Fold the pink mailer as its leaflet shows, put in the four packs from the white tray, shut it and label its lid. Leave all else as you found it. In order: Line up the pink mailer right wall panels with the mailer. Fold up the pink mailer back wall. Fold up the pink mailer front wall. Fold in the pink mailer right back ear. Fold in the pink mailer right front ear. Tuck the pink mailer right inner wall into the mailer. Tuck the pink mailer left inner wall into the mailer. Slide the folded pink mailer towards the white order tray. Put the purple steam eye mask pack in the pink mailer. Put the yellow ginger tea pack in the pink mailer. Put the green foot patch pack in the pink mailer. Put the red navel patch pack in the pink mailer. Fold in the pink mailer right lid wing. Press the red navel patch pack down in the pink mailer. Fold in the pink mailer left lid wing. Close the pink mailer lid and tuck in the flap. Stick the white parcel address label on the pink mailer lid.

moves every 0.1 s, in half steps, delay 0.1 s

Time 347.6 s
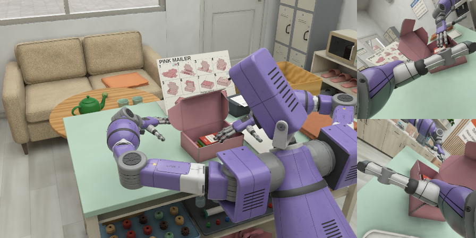C529 R566711569492600501401492486096t623503533i527641599m504656598r483644598e664660556 L475698560517596521438527426096t622498532i526358600m504345600r483357600e464665463

Rr501491509 L541492444500522500500i501500499m500502502
Rm498489512 L556492452499514498500i503498497m500503503
L563492460i506497495m500502502
L563490473i510495494
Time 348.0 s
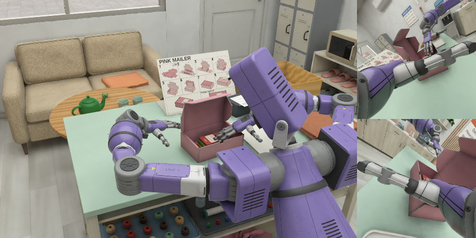C529 R566711569492600501401492486096t623503533i527641599m504656599r482644598e664660556 L484697549520596519429528435096t622498532i523359600m504348604r483357600e463665455

Rm499489512r502492508 L562488503500500500500i511496495
Rr502492508 L558488536500498500500i505500501
Rr503492508 L554496554500494500500i496502504m504498498e504490547
Rm500489512 L547504557500490500500i493503504m506497496e505492545
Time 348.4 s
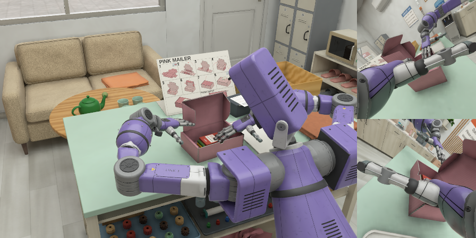C529 R566711569492600501401492486096t623503533i527641599m504656599r483644598e664660556 L497694551520596519431528434096t622498532i534356596m503350606r483357600e463664454

L538510553500488500500m503498497e505492542
L529512544500490500500i497501501m499500500r499498498
Rm499489512 L516508528r498497497
Lm497501502r497497497
